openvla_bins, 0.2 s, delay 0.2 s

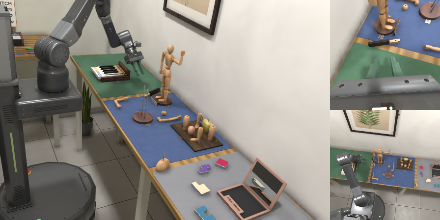R -144 -217 1794, 39 92 4, -64 30 -71, 28. Base. Camera 799, 13 -87 -48

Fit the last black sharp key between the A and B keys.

134 132 126 123 153 142 65 128 128 128
